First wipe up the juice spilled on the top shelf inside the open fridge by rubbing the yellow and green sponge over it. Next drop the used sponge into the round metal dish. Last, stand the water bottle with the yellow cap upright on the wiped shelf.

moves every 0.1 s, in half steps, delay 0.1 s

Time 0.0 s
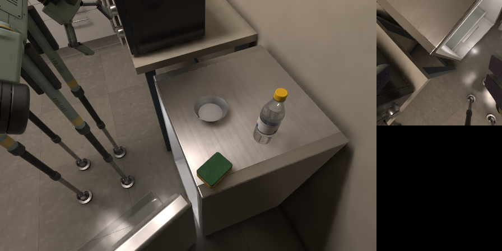C556 R429598398552585507457533416120e412570309

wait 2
R504500498499498502500
R511500496499494502500
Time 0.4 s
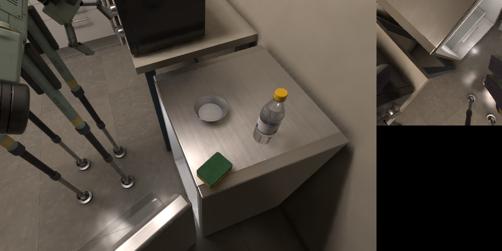C556 R429598398552585507457533416120e412570309

R518502494499490504500e500510487
R523502491498488506500e500512482
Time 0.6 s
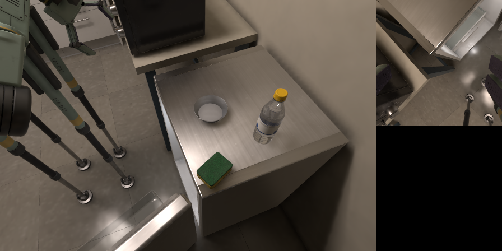C556 R430598398551585508459532415120e413571308

R532502487498484506500e500518479
R540502484499480507500e499524473
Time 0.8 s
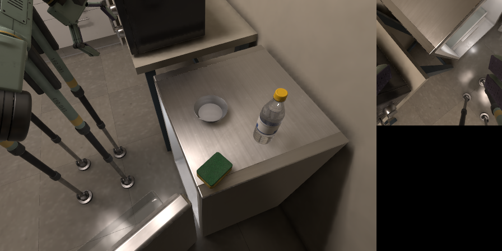C556 R433598397549587510463531412120e413572306

R544504479499478507500e499526470
R550504474499474507500e500530466
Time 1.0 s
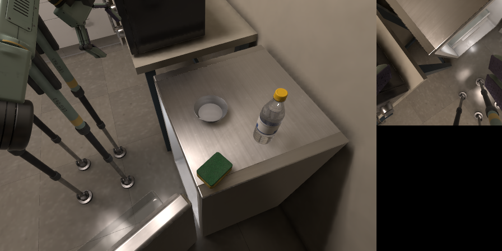C556 R437598395545588513469529410120e413575303

R557504469500472506500e497532463
R563506462502470504500e495538459
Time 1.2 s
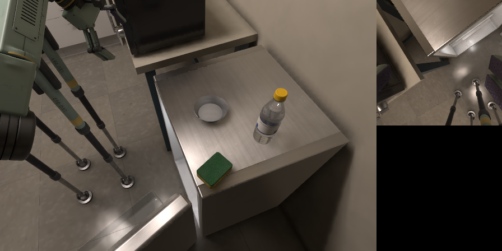C556 R443599393541589517477528407120e413578300

R568508456502466501500e492540457
R572508448504466498500e488542456
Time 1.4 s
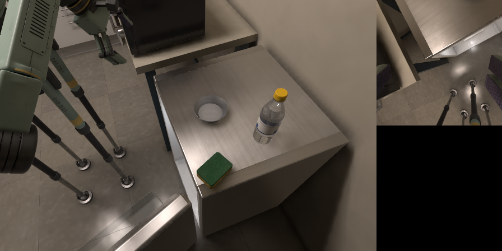C556 R450599388538590522488528405120e413582296

R576510441504466495500e484546453
R576514434505466491500e483548455
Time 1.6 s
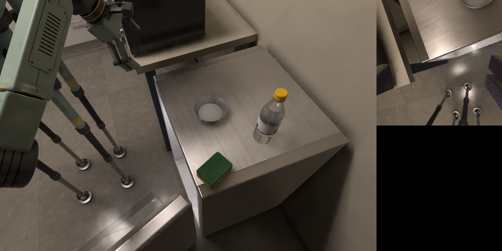C556 R458600383535589528501530405120e411586291

R577516426507466488500e480548455
R576518415507466485500e475550453
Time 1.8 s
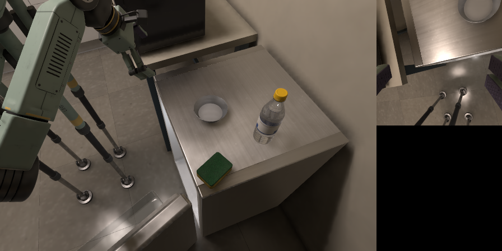C556 R467602376533588534514532406120e410591286

R576522407505468481500e473554454
R571526406505470478500e471552457
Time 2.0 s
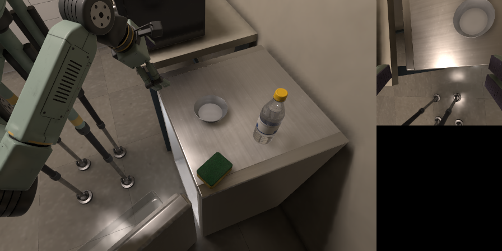C556 R475604367533585541527533410120e408597281

R568528400505472475500e467550459
R562532395502476473500e464548462
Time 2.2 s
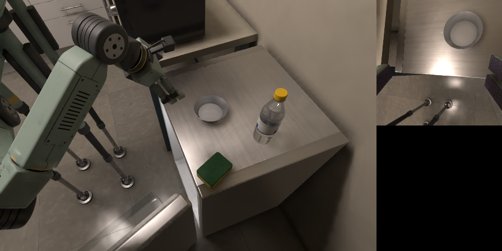C556 R483607357535581547540533414120e405603277

R555534394499480473500e466550466
R549536395499482473500e468548470
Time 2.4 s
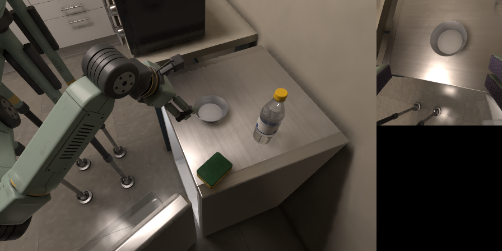C556 R489610345539577551550529418120e401608273

R542538397498484472500e468546473
R537538400496486473500e470540477
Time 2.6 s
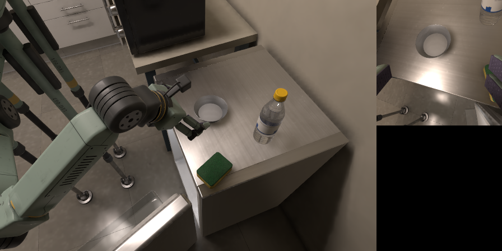C556 R495614334542573554558524422120e398613269

R529536407495488475500e470534480
R521534416495492478500e469532481
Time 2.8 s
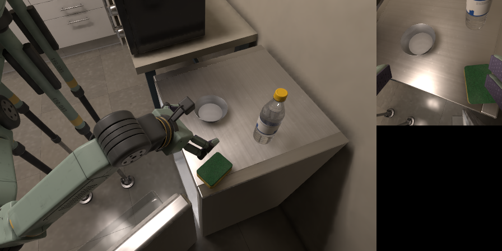C556 R499618324546569555564517425120e395618267

R516534425494494479500e476530485
R513530435494494482500e481524489
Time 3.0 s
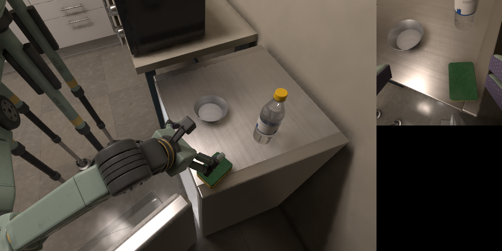C556 R501622315550566556567510427120e392621265

R510524448495496488500
R506518458495498491500
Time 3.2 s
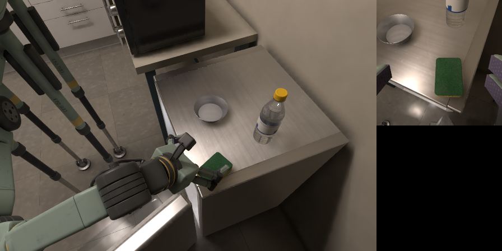C556 R502625309553564556570505428120e389624264

R504514470496500492500
R503508484
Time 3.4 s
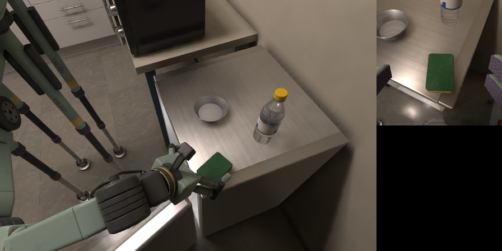C556 R503627305554563555570501429120e388626263

hold
hold
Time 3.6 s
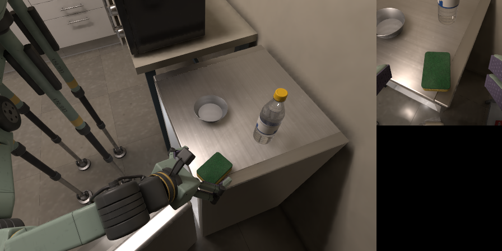C556 R503627303555563555570500429120e387627263

R500504503500500500469
R508520512
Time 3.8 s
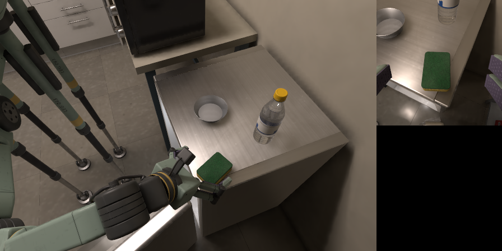C556 R503627303555563555570500429120e387627263

R516542521500502500500
R524568531500504500500
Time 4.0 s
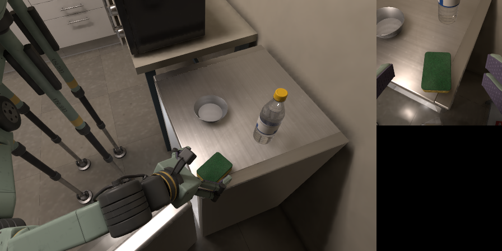C556 R504630305555563555570500429111e388628263

R529582534498506499500
R524582531
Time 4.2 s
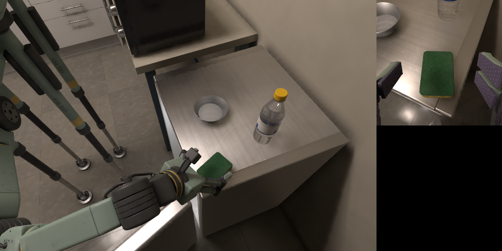C556 R507638308556563554569500427094e389631263

R517570520500502500500
R511554512
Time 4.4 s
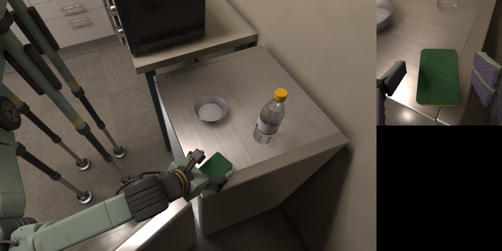C556 R509647311557563553568500427089e389635264

R506538508500502500500
R502522504
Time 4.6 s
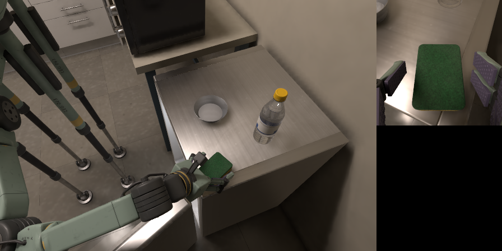C556 R510652313557563553568500426089e390639265

hold
hold
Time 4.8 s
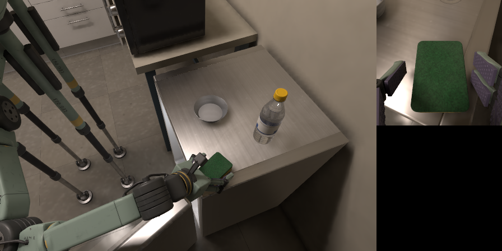C556 R510654313558563552567500426089e390640265

R500500500500500500460
R500500500500500500460
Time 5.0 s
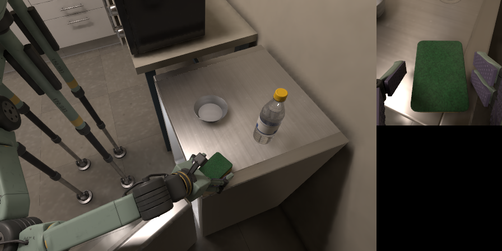C556 R510654313558563552567500426089e390640265

R500500500500500500460
R500500500500500500464
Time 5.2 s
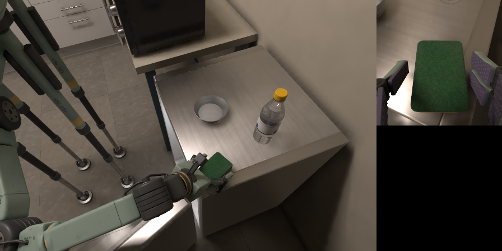C556 R510654313558563552567500426080e390640265

hold
hold
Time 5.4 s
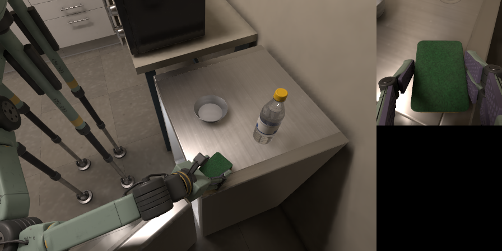C556 R510654313558563552567500426063e390640265

hold
hold
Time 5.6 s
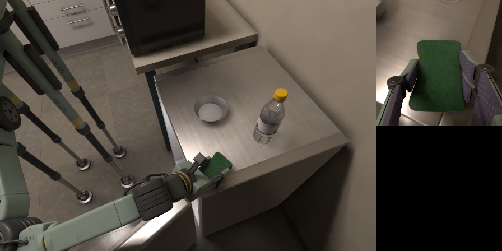C556 R510653313558563552567500426051e390640265

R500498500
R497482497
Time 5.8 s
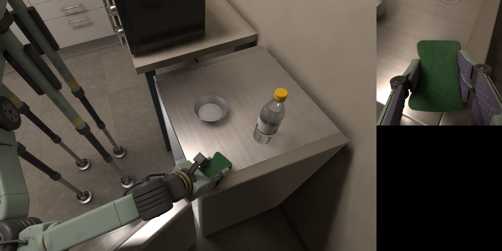C556 R510653313558563552567500426049e390640265

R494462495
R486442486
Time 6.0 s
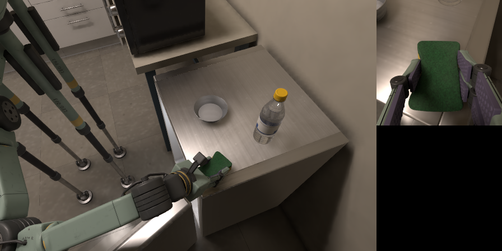C556 R510651313558563552567500426048e390639265

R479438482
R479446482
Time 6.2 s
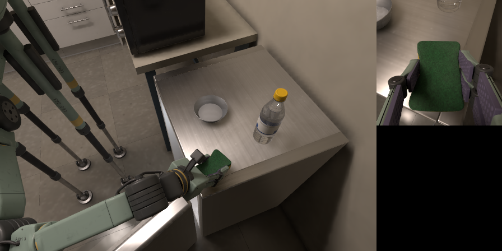C556 R508644311558563552567500426053e389636264

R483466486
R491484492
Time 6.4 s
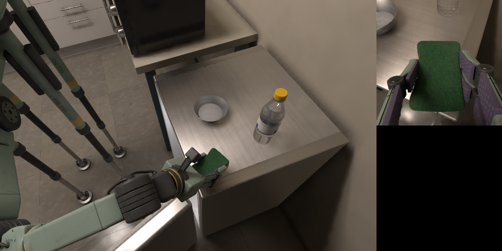C556 R506639309558563552567500426054e388633263

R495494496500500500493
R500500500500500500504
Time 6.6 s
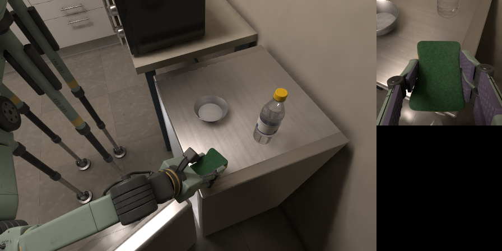C556 R505638308558563552567500426054e387632263

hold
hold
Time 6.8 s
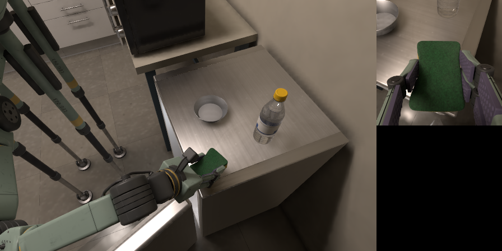C556 R505638308558563552567500426054e387632263

R500500500
hold
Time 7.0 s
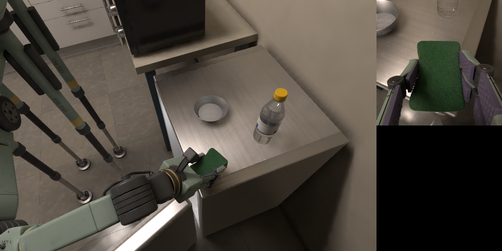C556 R505638308558563552567500426052e387632263

R500500500500500500507
hold
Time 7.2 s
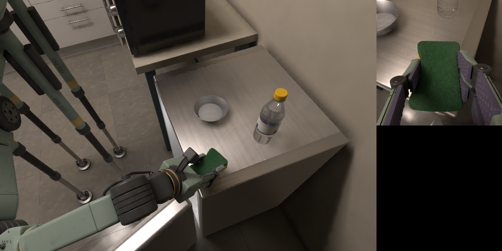C556 R505638308558563552567500426049e387632263

R496500499
R476504504499502502500
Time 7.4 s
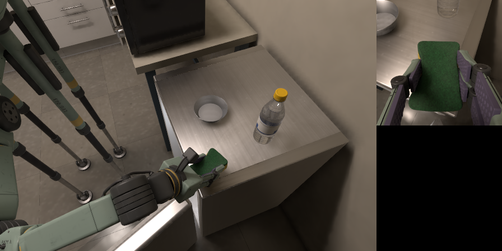C556 R505638308558563552567500426047e387632263

R450510510497506503500
R425516518496510505500
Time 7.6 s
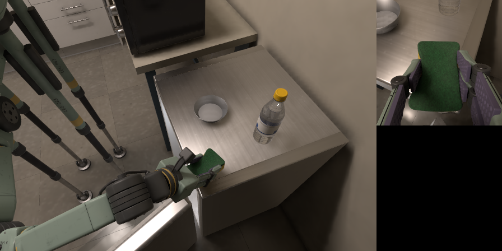C556 R502639309558564551566499425047e385632262

R408524522498512506500
R401532524496512507500
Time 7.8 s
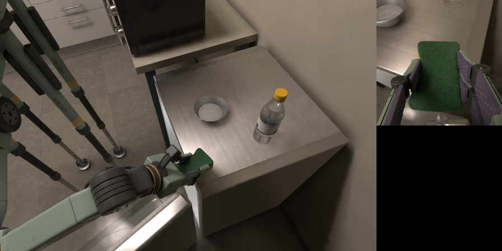C556 R493641311559565547563499422047e378633259

R404540527496510507490e421516486
R411554532495506509500e431522492
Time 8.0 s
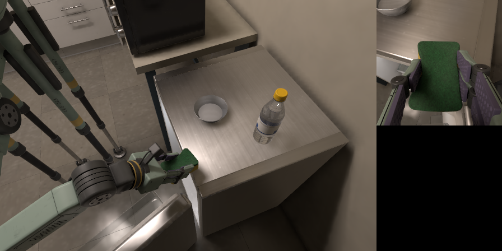C556 R483644313560567543559499419047e369634256

R425566536495504509500e447526498
R443584541495500509506
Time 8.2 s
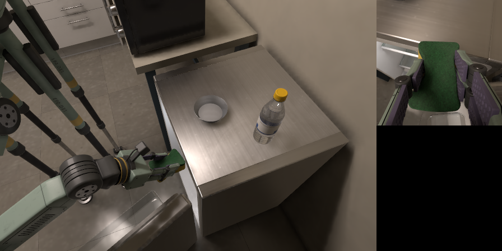C556 R473650316560569540557499418039e361636255

R461592543498496506500
R478594545499494504500
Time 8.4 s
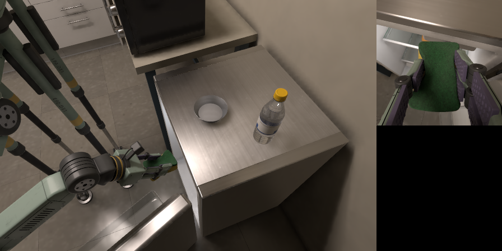C556 R468660321558571539557499418045e356640255

R489596548500494503500
R497596550501496498500
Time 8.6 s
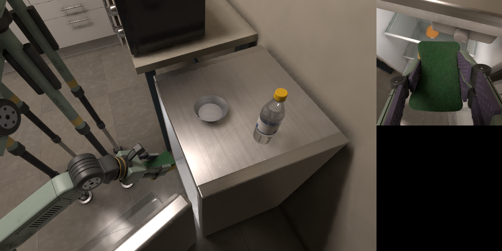C556 R466670326556572540559500419048e355644256

R507594550503496497500
R514594551503498497500
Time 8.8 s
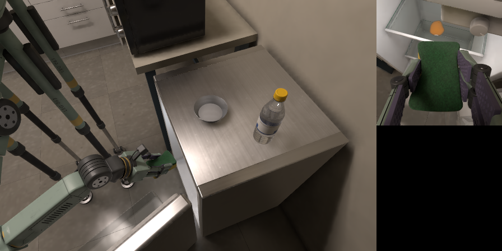C556 R466680331557571542560500420048e355650258

R522594552504502495500
R529588553505506494500
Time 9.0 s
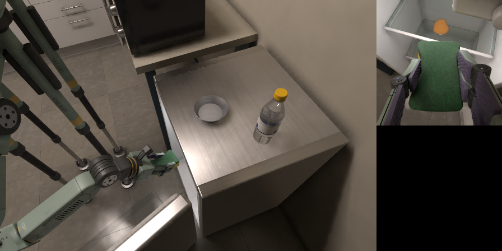C556 R468690337557570543560500420048e357657261

R534586552505508491500
R539582551505512491500
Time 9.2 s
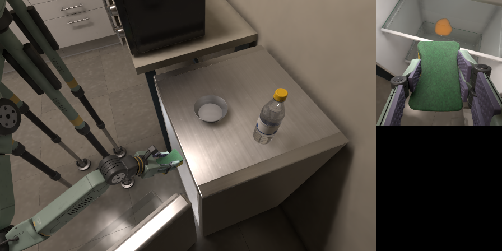C556 R471700342560568543558500419048e359664264

R540574546505514491500
R535556540504514493500
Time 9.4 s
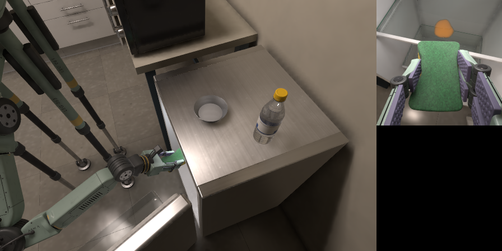C556 R475708348564565542555500416048e361673270

R525538526502510494500
R515520513501506496500
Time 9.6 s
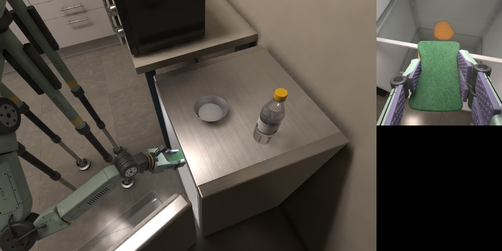C556 R478714352567563540551500414048e362680276

hold
hold
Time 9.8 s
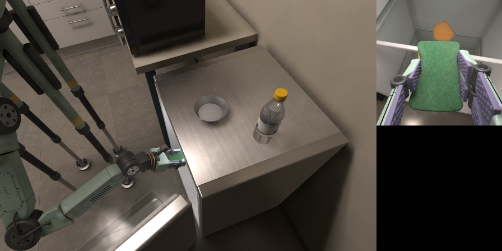C556 R479715353568562539550500413048e363683278

hold
R521508510500502500500
